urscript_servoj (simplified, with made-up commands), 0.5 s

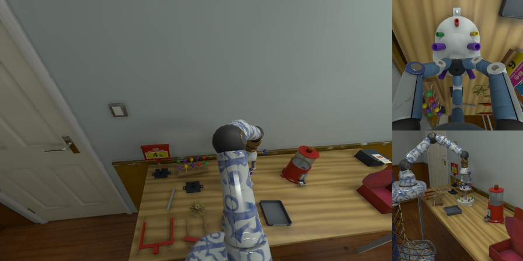R joints -8 47 -47 92 39 58 160, 525 -205 183, 0 0 -100, -85 53 0, 22, tips 0 -20 145, 16 8 144, -17 9 144. Torso joints 586. Base. Camera 27 141 846, 80 -9 -60, -12 -99 0
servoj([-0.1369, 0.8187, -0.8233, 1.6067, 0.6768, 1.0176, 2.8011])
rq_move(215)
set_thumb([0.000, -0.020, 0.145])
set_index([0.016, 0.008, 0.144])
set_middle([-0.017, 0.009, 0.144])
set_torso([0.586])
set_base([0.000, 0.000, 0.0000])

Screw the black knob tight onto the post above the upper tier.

servoj([-0.1425, 0.8197, -0.8329, 1.6070, 0.6814, 1.0234, 2.8412])
rq_move(197)
set_thumb([0.000, -0.026, 0.145])
set_index([0.020, 0.011, 0.144])
set_middle([-0.021, 0.011, 0.145])
set_base([0.000, 0.000, 0.0003])
